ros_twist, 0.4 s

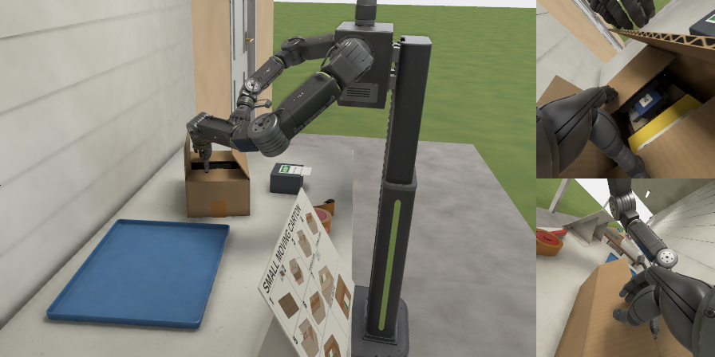R 441 30 209, 0 34 -94, 1 94 34, 20, tips 13 23 105, 18 56 105, 3 56 106, -10 55 102, -19 56 91. L 538 126 126, 0 0 -100, -33 94 0, 81, tips 12 31 89, 18 -110 90, 3 -111 91, -10 -111 87, -26 -105 70. Base. Camera -16 1577 746, 21 -89 -40, -97 -23 1

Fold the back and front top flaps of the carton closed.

right_twist: {linear: {x: 0.059, y: 0.018, z: -0.104}, angular: {x: 0.00, y: 0.00, z: 0.00}}
right_gripper: {position: 0.020}
right_thumb: {thumb_x: 0.000, thumb_y: 0.000, thumb_z: 0.000}
right_index: {index_x: 0.000, index_y: 0.000, index_z: 0.000}
right_middle: {middle_x: 0.000, middle_y: 0.000, middle_z: 0.000}
right_ring: {ring_x: 0.000, ring_y: 0.000, ring_z: 0.000}
right_little: {little_x: -0.002, little_y: -0.001, little_z: 0.000}
left_twist: {linear: {x: -0.004, y: 0.021, z: 0.181}, angular: {x: -0.01, y: 0.00, z: 0.05}}
left_gripper: {position: 0.081}
left_thumb: {thumb_x: 0.000, thumb_y: 0.001, thumb_z: -0.003}
left_index: {index_x: 0.000, index_y: 0.000, index_z: 0.000}
left_middle: {middle_x: 0.000, middle_y: 0.000, middle_z: 0.000}
left_ring: {ring_x: 0.000, ring_y: 0.000, ring_z: 0.000}
left_little: {little_x: 0.000, little_y: 0.000, little_z: 0.000}
cmd_vel: {linear: {x: 0.000, y: 0.000}, angular: {z: -0.002}}
